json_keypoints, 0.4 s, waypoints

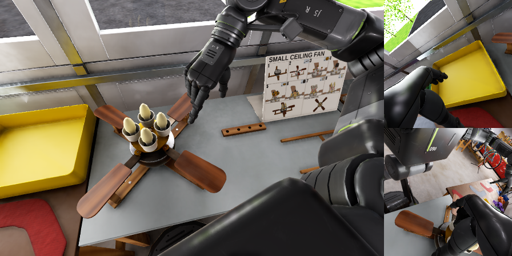R 294 -204 357, 0 0 -100, -32 95 0, 72, tips 15 -12 123, 15 106 124, 6 43 74, -10 40 66, -22 39 60. L 445 350 325, 0 0 -100, -100 0 0, 96, tips 15 12 123, 21 -106 124, 4 -106 125, -13 -107 122, -28 -104 102. Base. Head -28 52. Camera 59 -35 643, 54 -29 -79, -47 -88 0
{"right": {"points": [294.5, -204.0, 476.7, 309.1, -247.5, 356.7, 279.6, -160.8, 356.7], "thumb": [14.6, -12.2, 122.7], "index": [15.0, 105.6, 123.7], "middle": [6.1, 43.4, 74.4], "ring": [-9.8, 40.1, 66.3], "little": [-21.5, 39.3, 59.9]}, "left": {"points": [445.5, 350.8, 445.4, 387.3, 350.5, 325.5, 503.3, 350.5, 325.3], "thumb": [15.0, 12.0, 123.1], "index": [21.1, -105.7, 124.2], "middle": [4.0, -106.2, 125.3], "ring": [-12.5, -106.9, 121.5], "little": [-28.1, -104.4, 102.2]}, "base": [0.0, 0.0, 0.000], "head": [-0.488, 0.909]}

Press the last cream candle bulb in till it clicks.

{"right": {"points": [282.3, -219.6, 482.7, 296.3, -263.1, 362.7, 266.7, -176.7, 362.7], "thumb": [14.7, -12.3, 122.6], "index": [15.0, 105.8, 123.7], "middle": [6.0, 44.2, 75.0], "ring": [-9.9, 40.1, 66.6], "little": [-21.4, 38.6, 59.7]}, "left": {"points": [445.6, 350.7, 445.4, 387.3, 350.4, 325.5, 503.3, 350.5, 325.3]}, "base": [-0.1, -0.1, -0.001], "head": [-0.486, 0.907]}
